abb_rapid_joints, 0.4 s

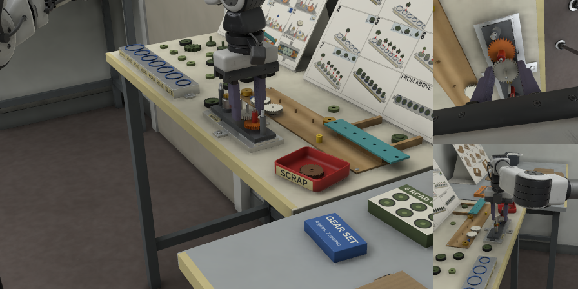R joints -60 97 91 113 84 86 21, 693 26 50, 0 -1 -100, -96 -28 0, 39. Torso joints 568. Camera 479 -1053 508, 13 89 -43, 98 -17 -6
MoveAbsJ [-60.3,96.8,90.7,113.3,83.8,86.4,20.8], vmax, fine, tool0;
g_MoveTo 38.8;
Set_torso [567.7];

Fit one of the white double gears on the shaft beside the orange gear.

MoveAbsJ [-60.2,96.5,91.2,113.4,84.2,86.0,20.8], vmax, fine, tool0;
g_MoveTo 49.8;
